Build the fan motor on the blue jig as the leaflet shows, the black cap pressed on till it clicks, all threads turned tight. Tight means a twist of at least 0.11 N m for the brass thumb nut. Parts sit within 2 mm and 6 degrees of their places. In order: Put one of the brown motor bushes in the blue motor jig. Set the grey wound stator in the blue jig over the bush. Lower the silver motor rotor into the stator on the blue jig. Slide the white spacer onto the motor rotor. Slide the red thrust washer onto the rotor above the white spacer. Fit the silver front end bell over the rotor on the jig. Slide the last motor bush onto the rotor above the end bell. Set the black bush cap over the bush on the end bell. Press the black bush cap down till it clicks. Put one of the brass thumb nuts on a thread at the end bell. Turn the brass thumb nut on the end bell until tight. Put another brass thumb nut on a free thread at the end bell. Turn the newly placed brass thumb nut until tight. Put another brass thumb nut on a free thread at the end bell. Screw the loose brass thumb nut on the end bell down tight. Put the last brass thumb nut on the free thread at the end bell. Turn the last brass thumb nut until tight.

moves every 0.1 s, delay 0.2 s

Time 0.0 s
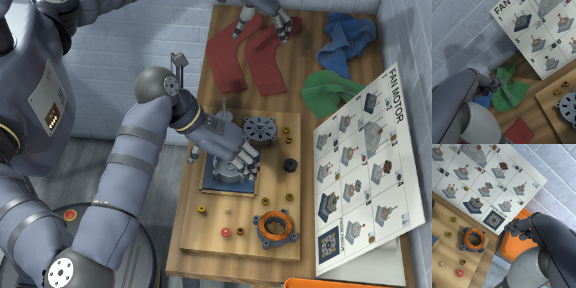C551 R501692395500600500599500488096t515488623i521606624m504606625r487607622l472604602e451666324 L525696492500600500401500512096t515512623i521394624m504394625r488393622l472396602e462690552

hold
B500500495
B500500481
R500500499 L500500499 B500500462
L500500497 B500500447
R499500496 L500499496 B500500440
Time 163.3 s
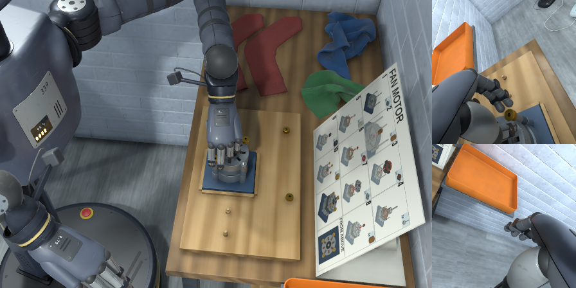C551 R449692338500600500592500462096t515488623i521606624m504606625r487607622l472604602e368673298 L498732429500600500497500600016t515468625i524438625m506438625r490460566l479461560e487681532

Lt500500499i500501500m500505500
Lt500497499i499502499m500501499
Lt501484496i498506498m499505497r500500499l500500499
Lt503474491i498511496m499508495r500500497l501500497
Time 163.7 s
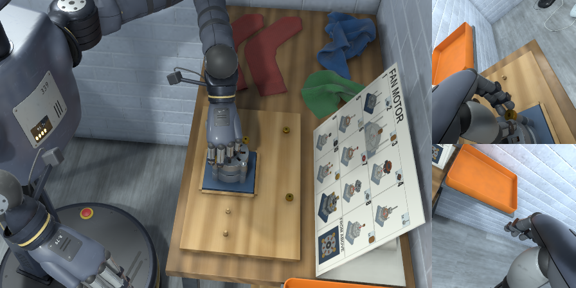C551 R449692338500600500592500462096t515488623i521606624m504606625r487607622l472604602e368673298 L498732429500600500497500600012t515469624i524440626m507442626r490460566l479461560e487681532

Lt503474491i498512496m499509496
Lt503473489i498514495m500510495r500500497l501499497
Lt502477491r500500497l501500497
Lt502483493i498508497m500508496
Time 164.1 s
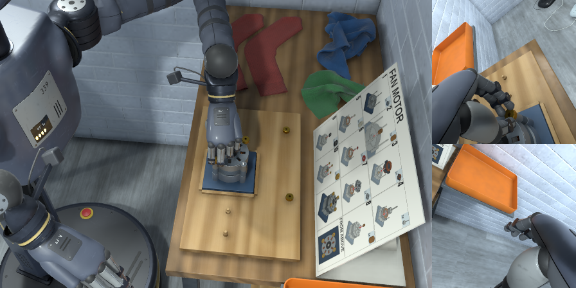C551 R449692338500600500592500462096t515488623i521606624m504606625r487607622l472604602e368673298 L498731429500600500497500600002t516460623i524442625m506444624r490460563l479461557e487681532

Lt502482492i498508497r500500497l500500498
Lt502481491i498509496m499509495l500499498
Lt502480490r500499498
Lt502479490i498510496r500499498
Lt502478489m500509495l500499499
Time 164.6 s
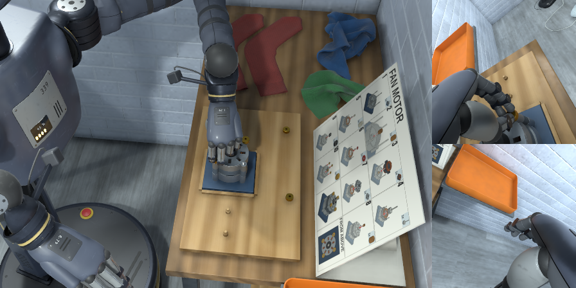C551 R449692338500600500592500462096t515488623i521606624m504606625r487607622l472604602e368673298 L498731429500600500497500600000t516459623i524445624m506445624r490460559l479460553e487681532

Lt503477489i497511496m500509495r500499498l500499499
Lt503476488i497511495m500510494l500499499
L499504500t503475487i497512495r499499499l500499499
L499505500
L498507500
L498509500501505500500r500499499l500500499
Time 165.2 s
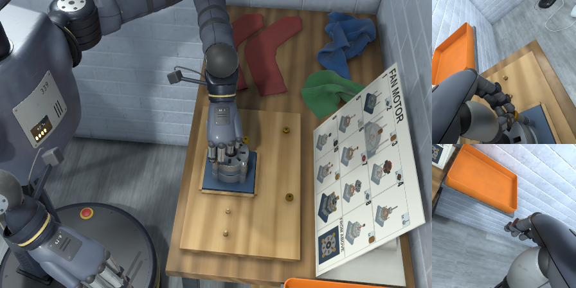C551 R449692338500600500592500462096t515488623i521606624m504606625r487607622l472604602e368673298 L499731429500600500497500600000t516459623i523445624m506446624r490458557l478458552e487681532

L498510500501511500500
L498511500501523501500
L498511500501534501500
L498511501502540500500
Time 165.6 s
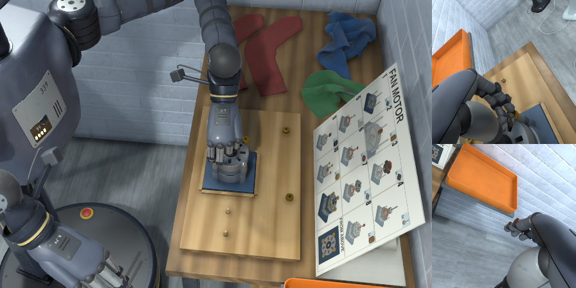C551 R448692338500600500592500462096t515488623i521606624m504606625r487607622l472604602e368673298 L499731429501600499514501599000t518459623i523445624m506447623r490458556l478458551e488682530

L498511501502541500500e515507473
L498511502501541501500e514505473
L499511502501538501500t500474487m500500501r500499500
L499511502501524500500
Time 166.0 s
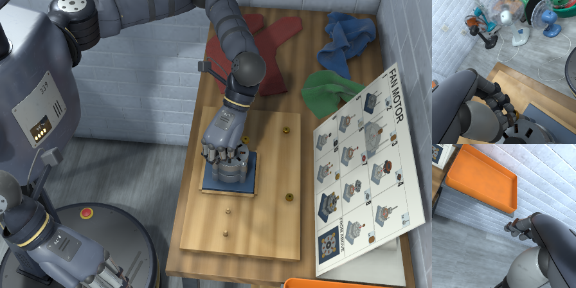C551 R448692337500600500592500461096t515488623i521606624m504606625r487607622l472604602e368673298 L498731429500600499566500575000t519459623i522445624m506455618r490458556l478458551e494684520

hold
L499511503501503500500
hold
hold
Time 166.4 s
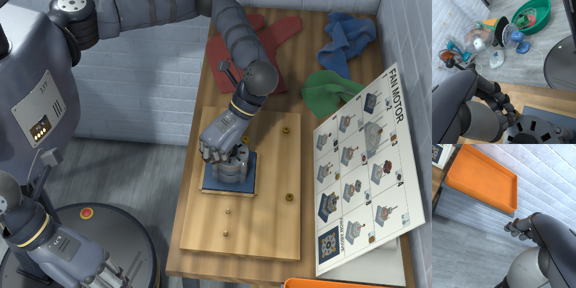C551 R448692338500600500592500462096t515488623i521606624m504606625r487607622l472604602e368673298 L498731428500600499580500560000t519459623i522445624m506455619r490457556l478458551e496685515

L499505502
L499499502501498500500t499475488
L498498502501482500500t498483493i499508497m500496502r500501502l500501501
L497497502500467500500t497501499i501499499m501488504r500504504l501502506
L497496502500467499500t497512502i501493501m501482506r500502508l500501506e487493527
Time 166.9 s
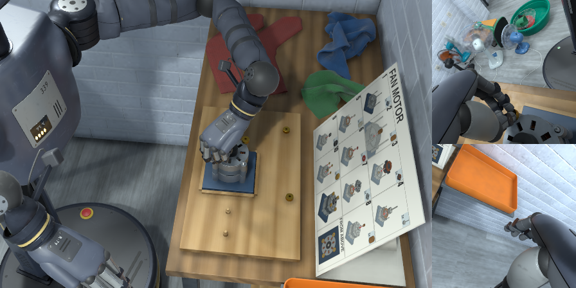C551 R449692337500600500592500462096t515488623i521606624m504606625r487607622l472604602e368673298 L499731429500600500577500563000t519458623i522444625m506455619r490457556l478458551e495685517

L497495500500476500500t499514502i501492501r500501507l501501507e491491518
L499497499500487500500i501493501m500491502r500500505
L501499499t500505501
Lt500501500r500500501
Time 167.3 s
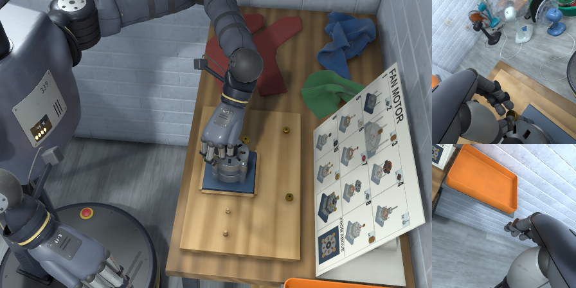C551 R448692338500600500592500462096t515488623i521606624m504606625r487607622l472604602e368673298 L498730429500600501547499588013t515466624i523438625m507439625r490460563l478460557e492682525

Lr500500501
L500498501
L500490500
L500481500t500505500i500496500m500496500
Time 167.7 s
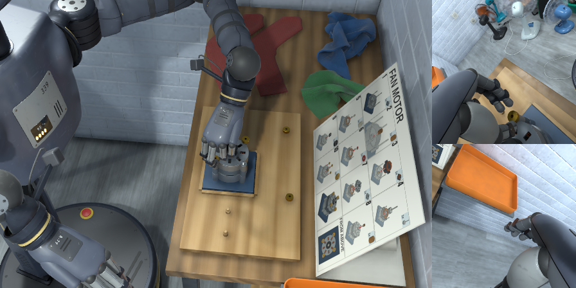C551 R449692338500600500592500462096t515488623i521606624m504606625r487607622l472604602e368673298 L498729429500600501544499590020t515470624i524435625m506436625r490460566l479461559e491682525

L502475499500499500500
L507474498500496500500
L516486496500491500500
L525500493500486500500
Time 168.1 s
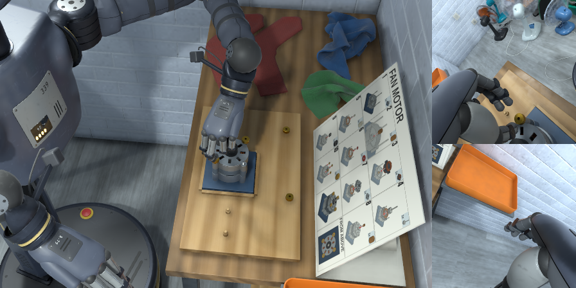C551 R449692338500600500592500462096t515488623i521606624m504606625r487607622l472604602e368673298 L499721429500600500542499591027t515474624i524432625m506432625r490460566l479461559e491679525

L534514491500480500500
L540523490499476500500e504503493
L542528489499474500500e504503492
L542528488500473499500
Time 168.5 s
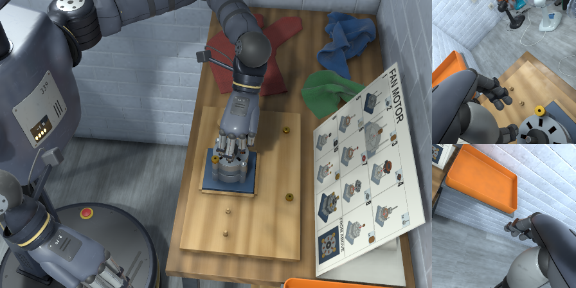C551 R449692338500600500592500462096t515488623i521606624m504606625r487607622l472604602e368673298 L511722426500600501519500598029t515475624i524432625m506432625r490460566l479461559e493679523

L543529488500473499500
L542529488499473499500
L538530490499475499500
L533528492500477499500
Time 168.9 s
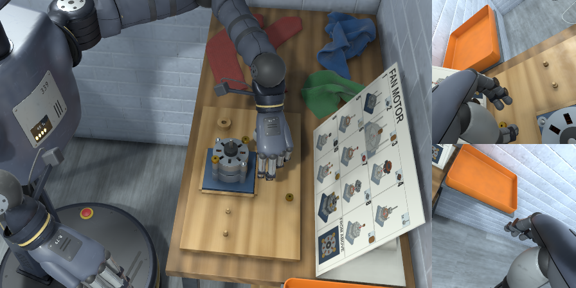C551 R449692338500600500592500461096t515488623i521606624m504606625r487607622l472604602e368673298 L527733421500600500484500599029t515475624i524432625m506432625r490460566l479461559e495681518

L522524494500484499500
L512518496500491499500e503502491
L504510499500496499500e501499497
hold
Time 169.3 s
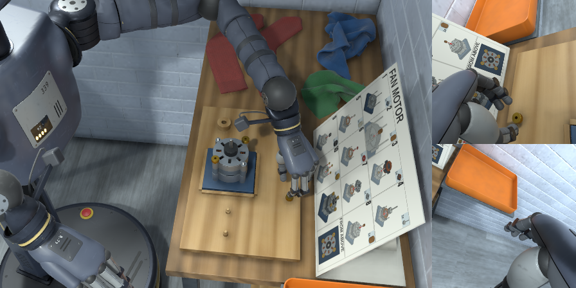C551 R449692338500600500592500462096t515488623i521606624m504606625r487607622l472604602e368673298 L541746417500600500452500588029t515475624i524432625m506432625r490460566l479461559e498685510

hold
hold
L500506500
L500512500
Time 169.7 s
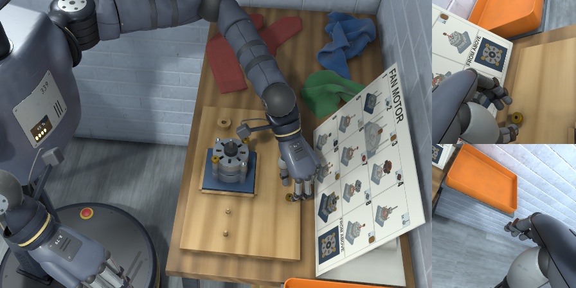C551 R449692338500600500592500462096t515488623i521606624m504606625r487607622l472604602e368673298 L542747417501600500450501587029t515475624i524432625m506432625r490460566l479461559e498685510

L500514500
L500512500t500499500i500501500
L500509500500500501500t500495499i499503499m500502499r500500499
L500506500t500499500i500501500m500499500r499500500
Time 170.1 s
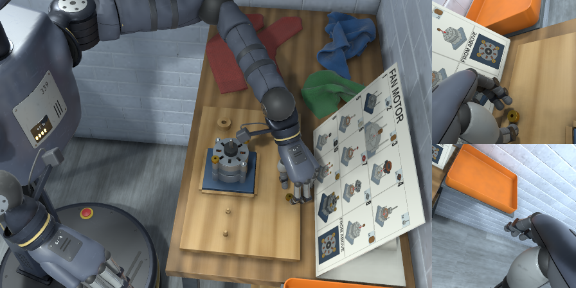C551 R449692338500600500592500462096t515488623i521606624m504606625r487607622l472604602e368673298 L542752417501600500450500587029t515475624i524432625m506432625r490460566l479461559e498687509

L500503500t500496500i500502500m500502500r500500499
Lt500494499i500503500m500503500r500500497l500500498
Lt501491498i499505499m500505499
Lt500499500i500503500m500503500r500500501l500500501
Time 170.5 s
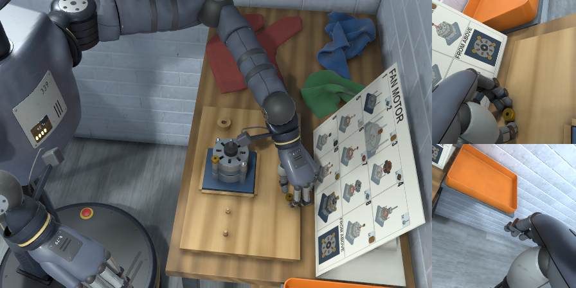C551 R449692338500600500592500462096t515488623i521606624m504606625r487607622l472604602e368673298 L542754417500600500451500587024t515472624i524434625m506432625r490460566l479461559e498688509

Lt500500501i500503500m500504500
Lt499506502i501498501m500503501
Lm500504501
Li500497500m500504500
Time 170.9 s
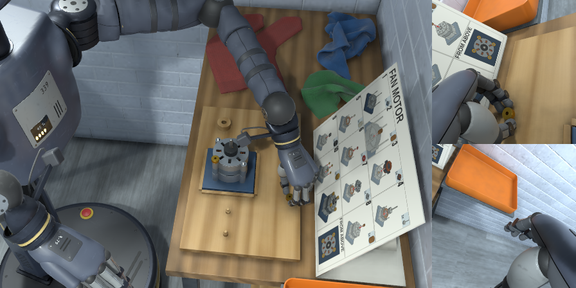C551 R449692338500600500592500462096t515488623i521606624m504606625r487607622l472604602e368673298 L542754417500600500450500587016t515468624i523438625m506437625r490460566l479461560e498688509

Lm500505500
Lt500501500m500505500
Lm500505500
Lm500505500
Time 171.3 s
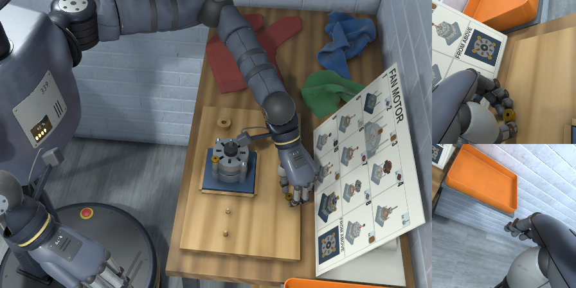C551 R449692338500600500592500462096t515488623i521606624m504606625r487607622l472604602e368673298 L542754417500600500450500587018t515472625i524435625m506443625r490460566l479461560e498688509

Lt500496499m500501499
Lt501491498i500503499m500502498r500500499l500500499
Lt501492499i500502500m500501499r500500497l500500497
Lt500496499
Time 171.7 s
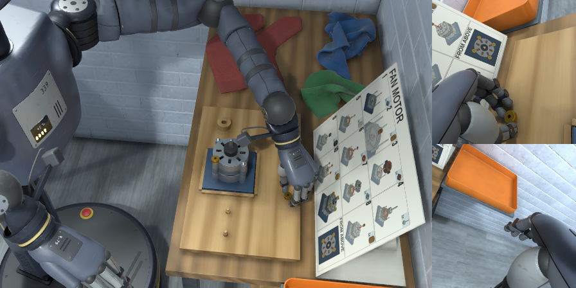C551 R449692338500600500592500462096t515488623i521606624m504606625r487607622l472604602e368673298 L542754417500600500450500587017t515472625i524435625m506447626r490460566l479461560e498688509

Lm499503499r500500497
Lt499497499i500502499m499504498r500500497l501499498
Ll501499498
Li500501500r500499498l501499498
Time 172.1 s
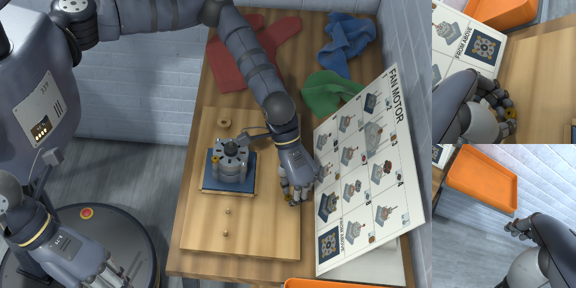C551 R449692338500600500592500462096t515488623i521606624m504606625r487607622l472604602e368673298 L542754417500600500450500587012t516468624i524437625m506446625r490460563l478460557e498688509

Lt499496499r500499498l500500498
Lm500503499
Lr500499498
Li500501500
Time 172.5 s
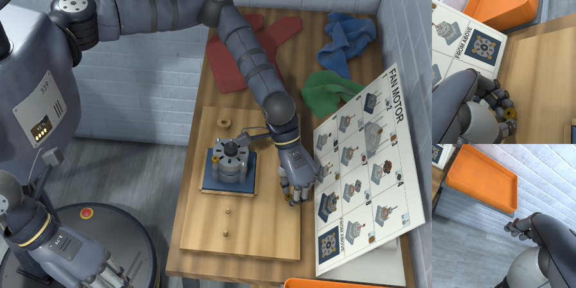C551 R449692338500600500592500462096t515488623i521606624m504606625r487607622l472604602e368673298 L542754417500600500450500587011t515467624i524438625m506446625r490459560l479459554e498688509

Lm500504498l500499499
Lt499496499
Lt499495499i499502499
Lr500499499
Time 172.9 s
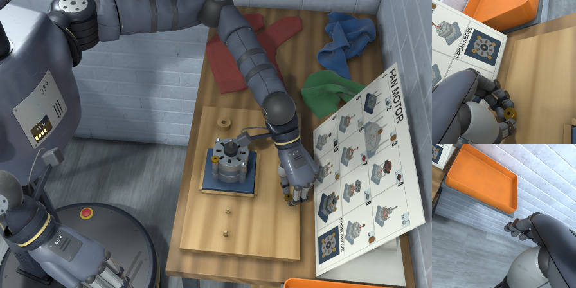C551 R449692338500600500592500462096t515488623i521606624m504606625r487607622l472604602e368673298 L542754417500600500450500587010t515467624i524438625m506447625r490458558l478459553e498688509

Lm500504498l500500499
L499498500t500494498m500505498
L499489500r499499499
L500478500
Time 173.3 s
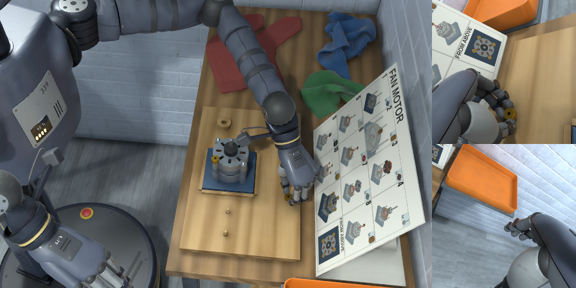C551 R449692338500600500592500462096t515488623i521606624m504606625r487607622l472604602e368673298 L542754417500600500450500587010t515467624i523439625m506447625r490458558l478459552e498688509

L499468500t499494499i500503500m500502500r500500499l500500499
L497463501500498500500i500504499m500500501r500500499
L494466504500490500500t500495499i500505498
L490473507500481500500t501494498i499506498m500502499e497482509
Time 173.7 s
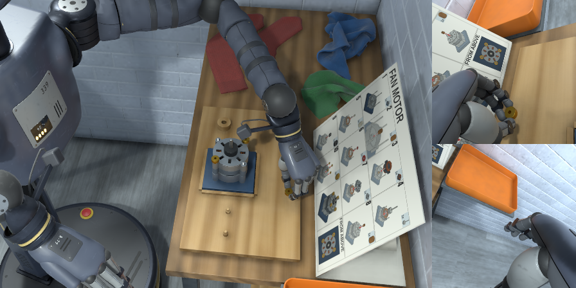C551 R449692338500600500592500462096t515488623i521606624m504606625r487607622l472604602e368673298 L542743417500600500450500587006t514465623i523437625m506450624r490457557l478459552e498683511

L485478510500474500500t501493499m500503499e496483511
L481482512500471500500t502492498i499506499l501499500e497487507
L479485513500471500500i499507498e497490506
L478487514500471501500t502491497i499508498
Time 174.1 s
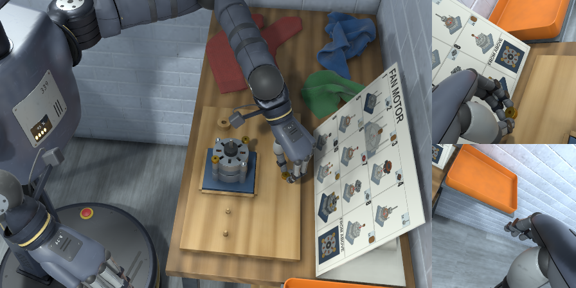C551 R449692338500600500592500462096t515488623i521606624m504606625r487607622l472604602e368673298 L537732420500600500426500568005t514465624i524438625m506451624r490457556l478459551e496676515

L478488514501470501500
L478487514501470501500
L476488514500471500500
L477488514500471500500
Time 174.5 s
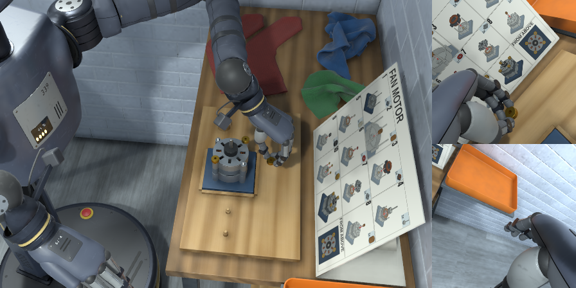C551 R449692338500600500592500461096t515488623i521606624m504606625r487607622l472604602e368674298 L527726427500600500404500529004t514464624i524438625m506452624r490457556l478458551e496673515

L477489514501470501500e505489485
L477490514501470502500e505487483
L477489514501471501500e503480483
L476489514501471501500t503492498i498509497e500470483
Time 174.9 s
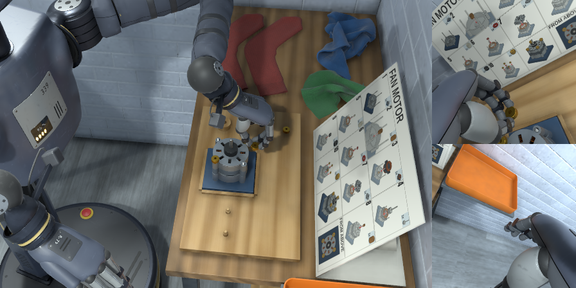C551 R449692338500600500592500462096t515488623i521606624m504606625r487607622l472604602e368673298 L519722432501600499400501491004t514464623i524438625m506452624r490457556l478458551e497671512

L476490514501471501500e497464483
L476492514500471501500e494462484
L476498514500471501500e493466484
L478505513501472502500e493470484
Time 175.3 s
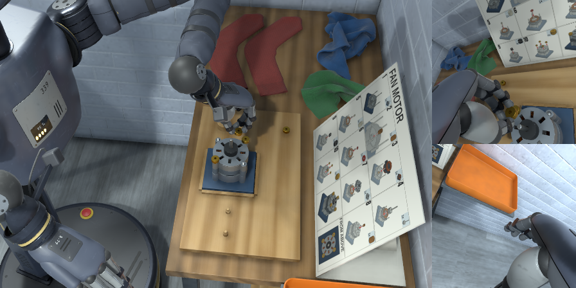C551 R449692338500600500592500462096t515488623i521606624m504606625r487607622l472604602e368673298 L507716439502600499416501445004t514464624i524438625m506452624r490457556l478458551e496655504

L485517509501480502500e495479483
L493526505500488501500e500492486
L497526502500495501500t502492498m500499501
L499521501t502493499i499508498m500498502
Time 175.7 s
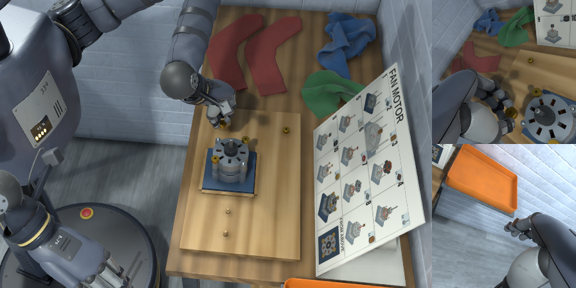C551 R449692338500600500592500462096t515488623i521606624m504606625r487607622l472604602e368673298 L500721444502600500440501420004t514464624i523438625m506452624r490457556l478458551e494646497

L500511500t502494498i499507498m500498501
L500503500
hold
hold
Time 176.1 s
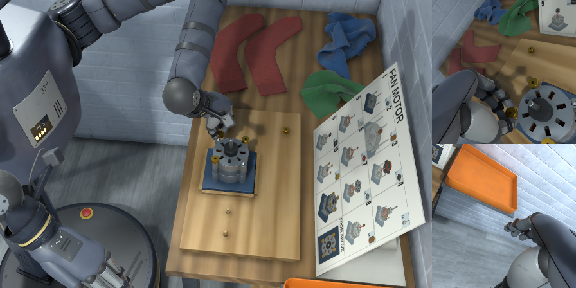C551 R449692338500600500592500462096t515488623i521606624m504606625r487607622l472604602e368673298 L500728445501600500442500419005t514465624i524439625m506451625r490457556l478458551e496649496

L498501503
L496502505t502496500i499505499r500500501l500501501
L497506504r500501502
L498509502l501501502
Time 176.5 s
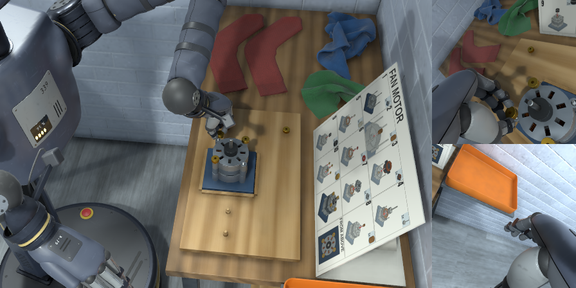C551 R449692338500600500592500462096t515488623i521606624m504606625r487607622l472604602e368673298 L499728445501600500442500419005t514465624i524439625m506451625r490457556l478458551e496649496

L499509501r500501502
L500507500500502500500
L501503500500516500500m500501499
L501501501500529500500t502495498e495496516
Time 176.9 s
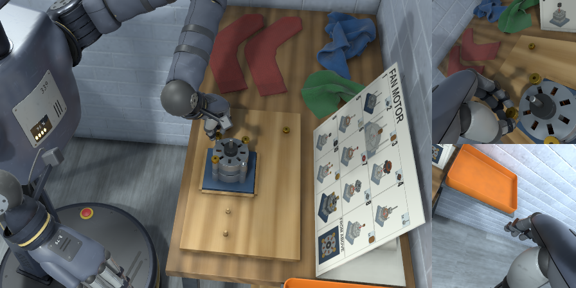C551 R449692338500600500592500462096t515488623i521606624m504606625r487607622l472604602e368673298 L498732446500600500442500419006t514465625i524438626m506451625r490458559l479459553e496651496

L500501501500522500500t502494498i499506498
L500500500500508500500t502492498i499507498m500501500r500499499l500500499
Lt501492498i499508497r500499498
Lt501493498l500499498
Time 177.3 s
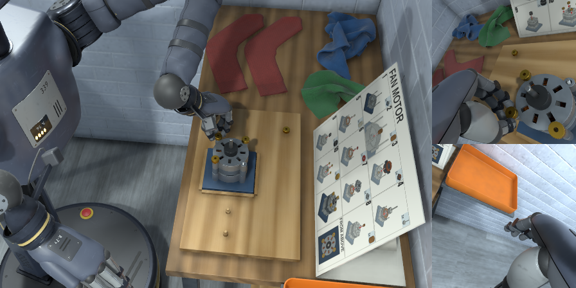C551 R448692338500600500592500462096t515488623i521606624m504606625r487607622l472604602e368673298 L498732447501600500421500438006t516465624i524438626m506452624r490458559l479459553e495650501

Lt501494498i499506498
Lt500498500i500502500r500500501l500500501
Lt500501500i500499500m500499500
Lt500502500i500498500m500497500
Lt500503500i500497500m500496500
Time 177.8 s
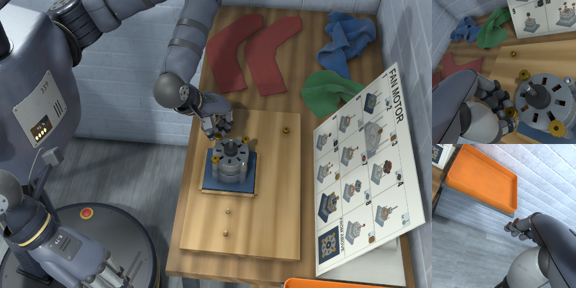C551 R449692338500600500592500462096t515488623i521606624m504606625r487607622l472604602e368673298 L499732447501600500421500439006t515466625i524438626m506452624r490457558l478459552e495650501

Lt500505500i500496500m500495500
Lt500507500i500492500m500483501r500502503l500500502
Li500496500m500479501r500502504
Li500500499m500484501r500500504l501502503
Lt500501500i500503500m500495501r500499503l501502503
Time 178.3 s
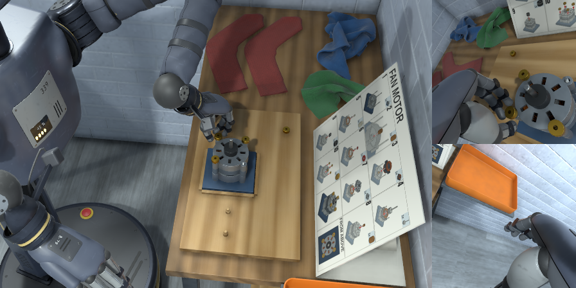C551 R449692338500600500592500462096t515488623i521606624m504606625r487607622l472604602e368673298 L499732446501600500421500439021t515472625i524431626m506441624r490459560l478459554e495650501

L501500501m500501501r500500502l500501502
L506501501m500503500r500500502l500500502
L511501503m500502500l500500502
L508500507r500501501
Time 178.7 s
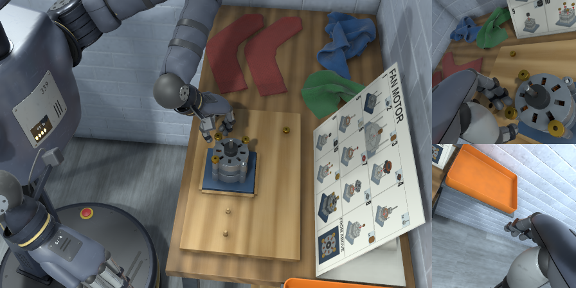C551 R449692338500600500592500462096t515488623i521606624m504606625r487607622l472604602e368673298 L499732447501600500421500439027t515474625i524433626m506431625r490459564l478461557e495650501

L503500510r500501501
L502500511500500500500t501494499
L505500510t500492499
L508500507t501490498
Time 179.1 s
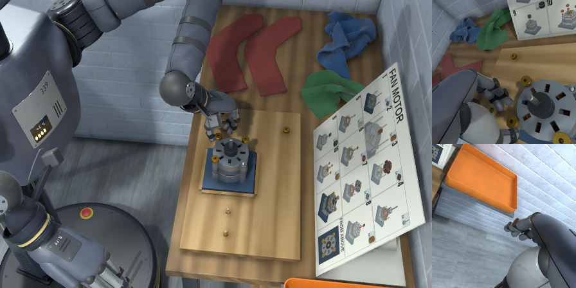C551 R448692337500600500592500462096t515488623i521606624m504606625r487607622l472604602e368673298 L502732449500600500421500439033t515480625i524433626m506433625r490460565l478461559e494651506

L510500503t502489498
L511500499t504490498
L510500495t505493499
L507500492t505498500
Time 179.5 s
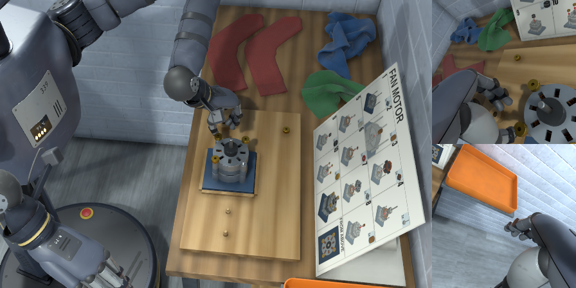C551 R449692338500600500592500462096t515488623i521606624m504606625r487607622l472604602e368673298 L505732452500600500421500439024t512472624i524433626m506433625r490460566l478461559e494652509

L503500491t503501501
L499500491t500504501
L496500492t499505501
L493500494t498506501
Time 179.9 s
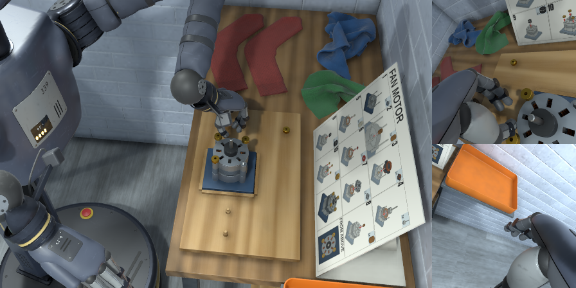C551 R449692338500600500592500462096t515488623i521606624m504606625r487607622l472604602e368673298 L507732448500600500421500439021t517468623i524433626m506433625r490460566l478461559e495652505

L491500497t497508501e500496494
L489500501t496509501
L488500505t494509501
L491501509t492508501
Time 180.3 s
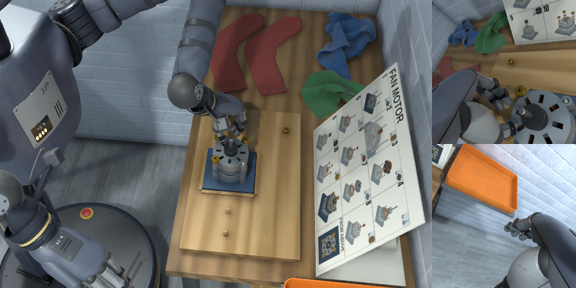C551 R449692337500600500592500462096t515488623i521606624m504606625r487607622l472604602e368673298 L505732446500600500421500439022t519470624i524433626m506433625r490460566l478461559e495651503

L494501512t490504501
L499500512
L503500510t495495499
L507500507t499494499
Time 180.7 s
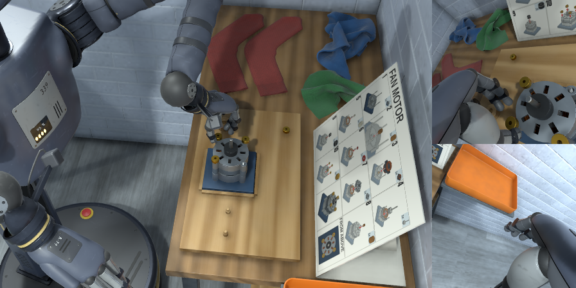C551 R448692337500600500592500461096t515488623i521606624m504606625r487607622l472604602e368673298 L502732449500600500421500439034t515482625i524433626m506433625r490460566l478461559e495651505

L509500503t501494499
L509500499t503495500
L508500496t505495500
L507500492t506497500
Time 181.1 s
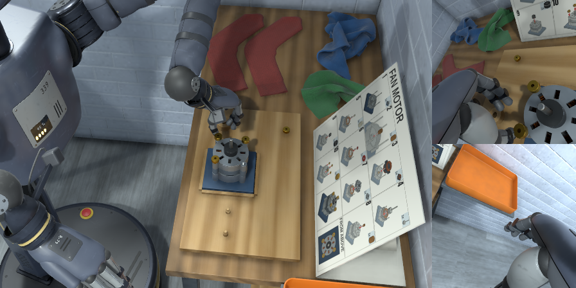C551 R449692338500600500592500462096t515488623i521606624m504606625r487607622l472604602e368673298 L504732452500600500421500439029t509477624i524433626m506433625r490460566l478461559e493651508

L505500489t508499500
L500500488t508502501
L496500490t507505501
L492501494t503506501
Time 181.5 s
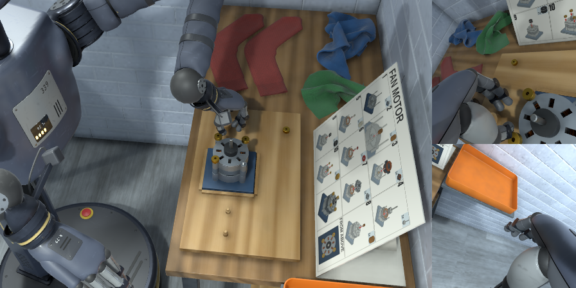C551 R449692338500600500592500462096t515488623i521606624m504606625r487607622l472604602e368673298 L507732449500600500421500439020t513468623i524433626m506433625r490460566l478461559e495652505

L490500497t501506501
L490500501t498506501
L491500505t496505501e498495501
L493500508t494504501e498497505
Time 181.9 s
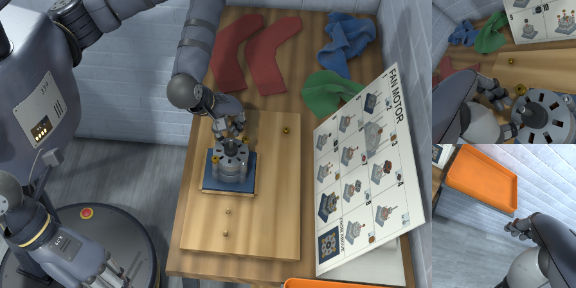C551 R449692338500600500592500461096t515488623i521606624m504606625r487607622l472604602e368673298 L504732446500600500421500439024t521472624i524433626m506433625r490460566l478461559e495651503

L494500510t492503500e498500509
L499501512t491499499e497501511
L503501512t491495499
L507500509t493491498
